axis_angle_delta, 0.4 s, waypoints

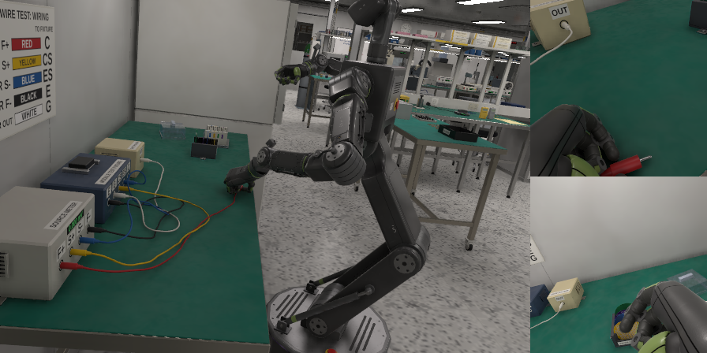R 419 -198 339, -11 81 -58, 98 20 9, 14, tips 17 26 107, 17 68 108, 6 44 74, -10 41 66, -21 39 60. L 333 275 -4, 12 -46 -88, -97 -25 -1, 6, tips 18 -32 105, 18 -62 107, 7 -43 74, -10 -41 66, -22 -39 59. Base. Camera -294 1530 512, 38 -87 -31, -89 -43 13

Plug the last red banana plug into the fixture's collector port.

right position: 0.0 0.0 0.0; gripper: 1.4; thumb: 0.0 0.0 0.0; middle: 0.0 0.0 0.0; ring: 0.0 0.0 0.0
left position: -0.1 0.0 -0.3; rotation: 0.16 0.87 0.47 0.2; gripper: 0.1; thumb: -0.1 -0.3 0.1; index: 0.1 0.5 0.1; middle: 0.0 0.0 0.0; ring: 0.0 0.0 0.0; little: 0.0 0.0 0.0
base: 0.0 0.0 0.0
